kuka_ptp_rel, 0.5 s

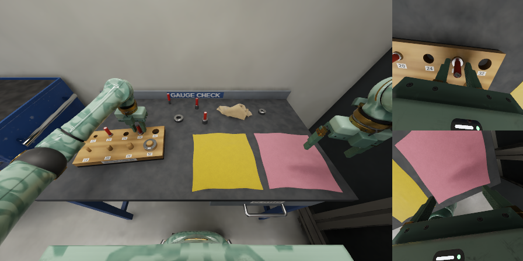R joints 32 81 -20 117 126 -122 87, 379 -432 980, -1 -1 -100, -26 -97 1, 110. L joints 59 32 -44 81 101 -131 78, 552 265 880, 0 0 -100, -1 -100 0, 35. Torso joints 315. Base. Head 0 50. Camera 152 0 1347, 64 0 -77, 0 -100 0

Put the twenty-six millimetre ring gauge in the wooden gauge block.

R: PTP_REL {A1 -0.06, A2 0.07, A3 0.03, A4 0.04, A5 -0.01, A6 0.08, A7 -0.03}
L: PTP_REL {A1 2.18, A2 1.00, A3 -0.98, A4 1.06, A5 3.79, A6 -2.34, A7 2.68}
L: GRIP(40.5)
